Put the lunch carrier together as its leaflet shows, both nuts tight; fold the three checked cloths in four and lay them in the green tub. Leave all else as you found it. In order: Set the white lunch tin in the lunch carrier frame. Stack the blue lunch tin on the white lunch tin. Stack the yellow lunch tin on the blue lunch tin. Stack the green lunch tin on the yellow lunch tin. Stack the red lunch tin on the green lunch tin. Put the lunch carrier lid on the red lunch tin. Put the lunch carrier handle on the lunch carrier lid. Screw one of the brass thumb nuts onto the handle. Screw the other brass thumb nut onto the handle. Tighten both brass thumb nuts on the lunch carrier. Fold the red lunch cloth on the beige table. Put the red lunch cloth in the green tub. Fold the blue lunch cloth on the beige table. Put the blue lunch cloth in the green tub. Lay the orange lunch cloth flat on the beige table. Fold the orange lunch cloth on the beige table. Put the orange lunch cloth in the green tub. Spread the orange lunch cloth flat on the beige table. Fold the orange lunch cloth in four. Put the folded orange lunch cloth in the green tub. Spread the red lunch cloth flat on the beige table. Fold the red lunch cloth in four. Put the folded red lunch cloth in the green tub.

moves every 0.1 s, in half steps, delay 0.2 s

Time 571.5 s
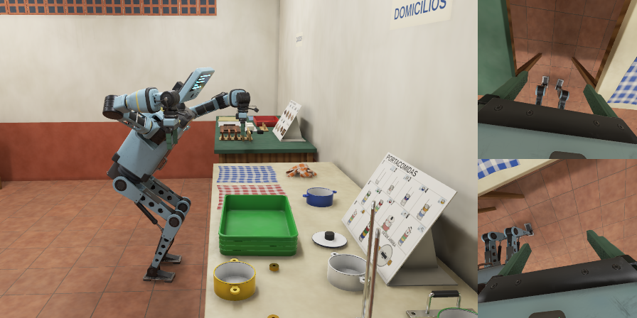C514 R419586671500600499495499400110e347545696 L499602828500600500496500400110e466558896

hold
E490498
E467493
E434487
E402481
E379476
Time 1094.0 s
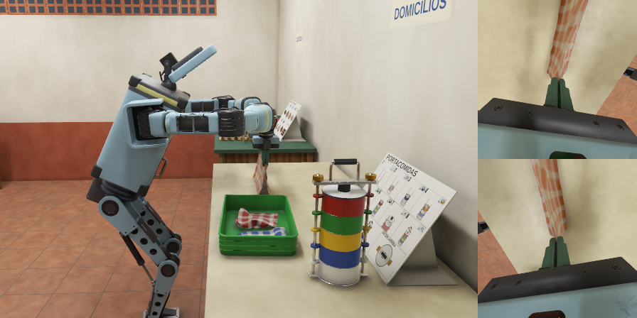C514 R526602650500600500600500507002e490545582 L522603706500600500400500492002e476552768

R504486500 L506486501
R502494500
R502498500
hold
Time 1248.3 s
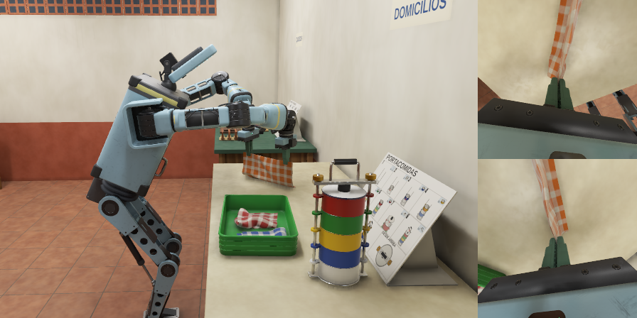C514 R551608669506600506565492575002e496544609 L507608707506600507435509425002e472520764

R484526482507500493500 L484526482507500495500e509498467
R484526482509500495500 L486526482507500495500e510500465
R486526482509500495500 L484528482507500493500
R486526482509500495500e492504461 L484526482507500493500
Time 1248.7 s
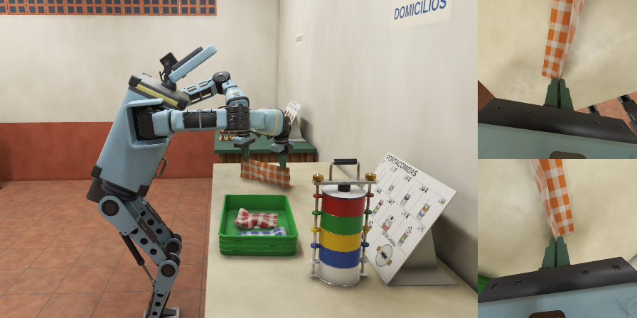C514 R547613666510599511565485575002e495545601 L504613703510599512435515425002e473520758

R484528482507500493500 L484526482509500493500
R484528482507500493500 L484528482509500493500
R484528480509498495500 L484528480507500495500
R484524480509500493500 L484526480507500495500
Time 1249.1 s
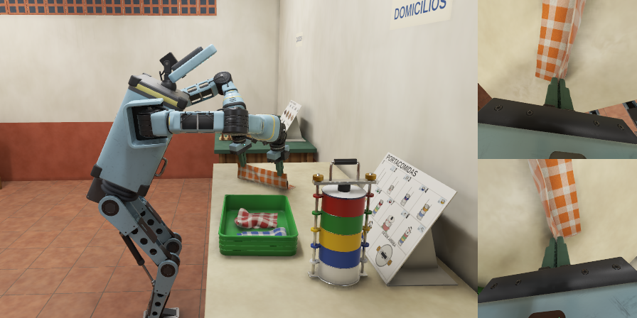C514 R544619662515597517564478574002e493546592 L500619699515597517436523426002e475520750

R484526480509500493500 L484526482509500493500
R482526480509500493500 L482526482509500493500
R482524480509500493500 L482524480509500493500
R482522480507500493500 L482522478507500493500
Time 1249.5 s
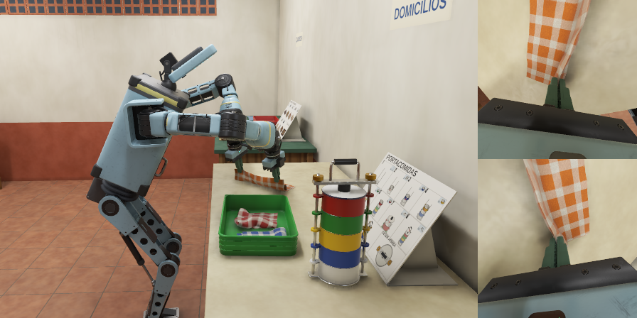C514 R540625657520595524562469572002e490550581 L496626695520595524438532428002e478524739

R482522478507500495500 L482522478507500493500e506524462
R484518480507500495500 L484520482507500493500e507530473
R488516485507500495500e488506477 L486516484507500495500e506528477
R491512489504500496500 L489510489504500496500e505522486
